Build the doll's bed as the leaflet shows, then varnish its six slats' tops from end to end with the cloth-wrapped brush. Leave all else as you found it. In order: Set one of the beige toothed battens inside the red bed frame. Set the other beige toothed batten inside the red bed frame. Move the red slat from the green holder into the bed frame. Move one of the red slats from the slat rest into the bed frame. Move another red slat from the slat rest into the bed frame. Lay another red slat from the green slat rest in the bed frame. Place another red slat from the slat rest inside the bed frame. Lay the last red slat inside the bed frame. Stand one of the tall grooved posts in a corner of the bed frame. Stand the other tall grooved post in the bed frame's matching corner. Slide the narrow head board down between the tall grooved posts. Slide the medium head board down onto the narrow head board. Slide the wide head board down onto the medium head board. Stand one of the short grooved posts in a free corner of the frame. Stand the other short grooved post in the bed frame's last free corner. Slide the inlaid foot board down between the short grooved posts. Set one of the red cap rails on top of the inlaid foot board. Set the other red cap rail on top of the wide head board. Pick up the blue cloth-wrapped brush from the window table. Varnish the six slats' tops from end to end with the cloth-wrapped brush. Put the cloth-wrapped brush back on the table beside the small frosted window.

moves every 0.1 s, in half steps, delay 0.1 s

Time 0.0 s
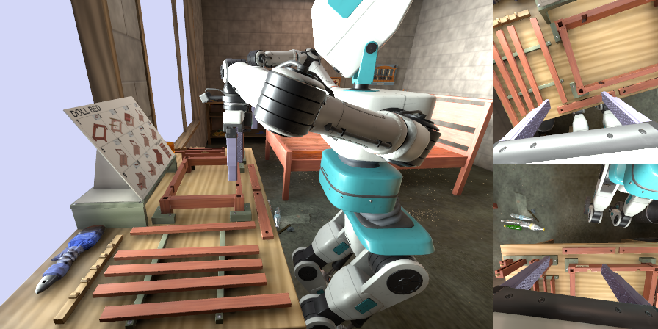C521 R512548507500600500492500400128e575479548 L495562410500600500508500600128e519506340

hold
R500496500 L500496500
R500484500e500484500 L500484500e500484500
R500470500e500468500 L500470500e500468500
R500458500e500458500 L500458500e500458500
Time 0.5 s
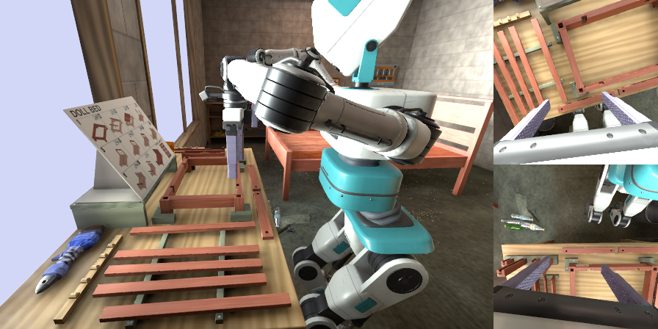C521 R511545507500600500492500400128e575478548 L495559410500600500508500600128e519505340

R500450500e501456498 L500450500e500454500
R500448500e501456498 L500450500e499454502
R500456500e500458500 L500456500e500458500
R500460500e500458500 L500458500e500458500
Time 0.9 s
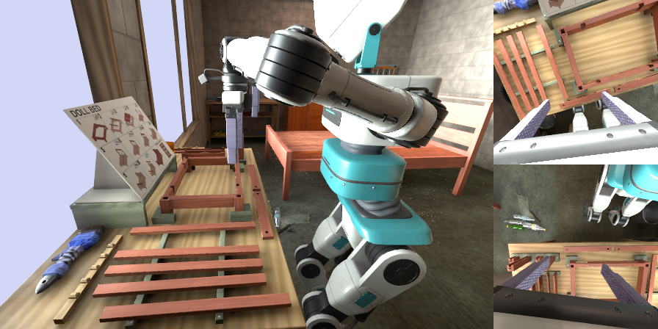C521 R512536507500600500492500400128e575468547 L495550410500600500508500600128e519495340

R500462500e500458500 L500460500e500460500
R500460500e500458500 L500460500e500460500
R500458500e500458500 L500460500e500458500
R500458500e500458500 L500458500e500458500
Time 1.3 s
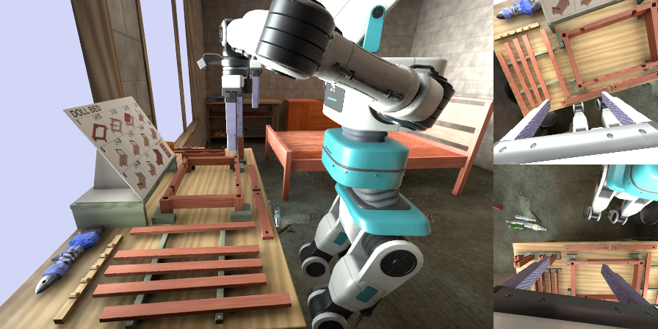C521 R512526507500600500492500400128e575459547 L495540410500600500508500600128e519486340

R500462500e499460502 L500462500e500460500
R500472500e499464504 L500472500e498466499
R500488500e499480502 L500488500e499482497
hold
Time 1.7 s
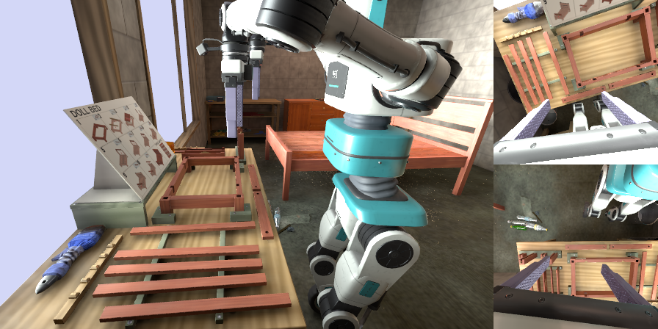C521 R512518507500600500492500400128e575450548 L495532410500600500508500600128e519477340

hold
hold
hold
R497494507500502500500 L503494482500492500460
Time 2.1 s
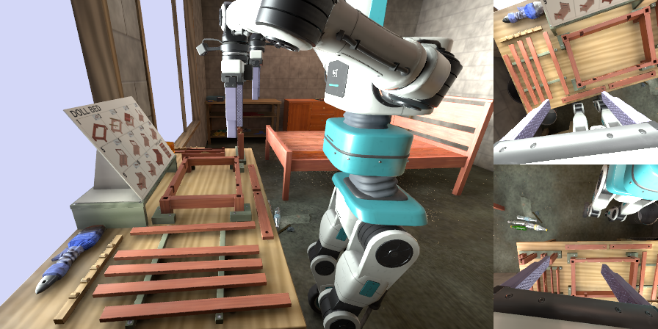C521 R512519507500600500492500400128e575450548 L495533410500600500508500600128e519477340

R496494516500504500500 L507492458500484500460
R495508526500508500500 L513504430500474500460
R494526534500510500500 L517522408500464500500
R490540543500512500500 L519534392500456500460
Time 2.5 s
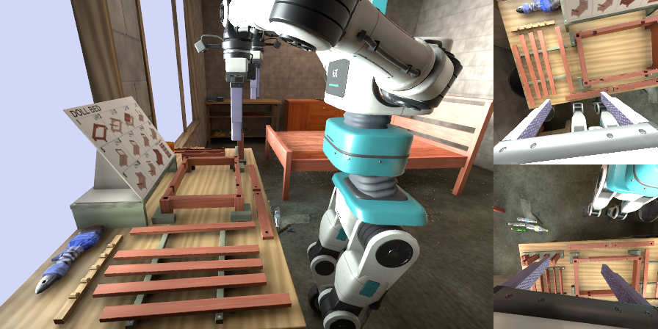C521 R511519511500600500488500401128e575451549 L497533399499600500492500600111e522478332

R488546549500514500500 L520536384498452499460e570526411
R489550553500516500500 L522536380499452497460e582526413
R488550555502516501500 L522536380499452497471
R487548551502514501500 L522538378498452499500
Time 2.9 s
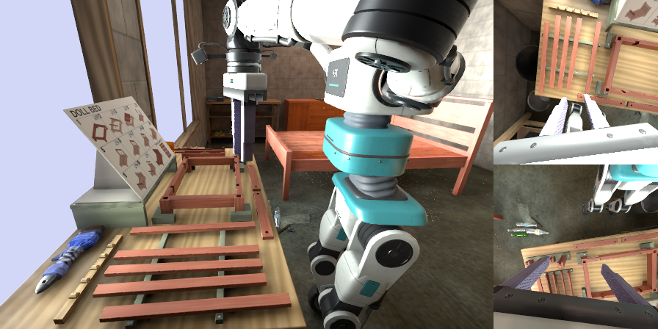C521 R508530522500600499477499403128e576456553 L501541374500600501457499591033e538484312

R489544545502512501500 L522538378498454499500
R493538536502510501500 L522538380498454499500
R495532526500508500500 L520536384498454499500
R496526516 L519532394498458499500
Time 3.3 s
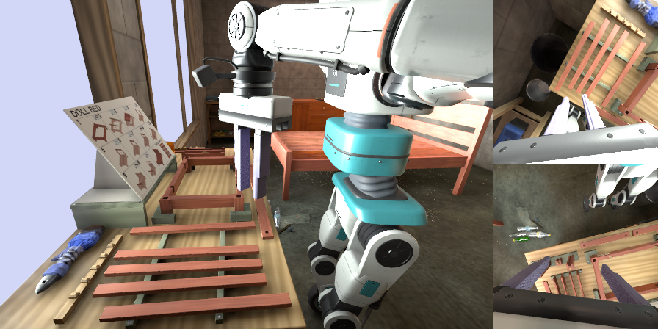C521 R506539531500600500469500405128e576461556 L506550347500600500428500570032e559493298

R497522507500502500500 L517530410500464500500
L510530440500476500500
L506530466498486499500
R499500502 L501518485
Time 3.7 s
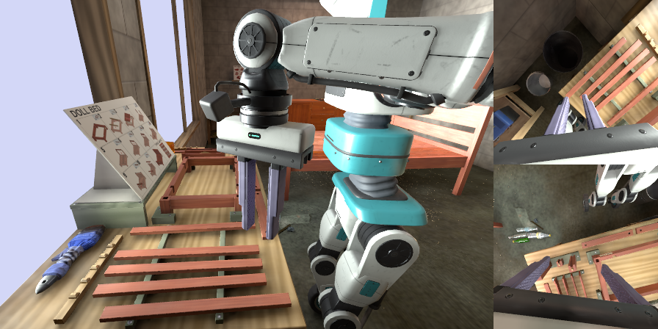C521 R506543532500600500467500406128e575463557 L509557330500600501414500551032e574497294

L501506496
R500500500 L500500500
hold
hold
hold
